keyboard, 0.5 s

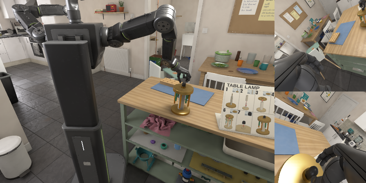R 314 411 960, 17 99 1, 98 -17 6, 31, tips 11 17 104, 20 61 106, 5 61 106, -9 35 48, -18 35 44. L -443 144 1344, 2 100 -1, -91 1 -42, 37, tips 12 -14 105, 19 -64 105, 5 -64 105, -8 -34 55, -18 -33 50. Base. Camera 1476, 0 45 89, 100 1 0

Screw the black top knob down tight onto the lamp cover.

R> a39 r49 w2 z20 thumb 1 -3 0 index 0 3 0 middle 0 3 -1 ring 0 -1 4 little 1 -1 3 L> a1 x1
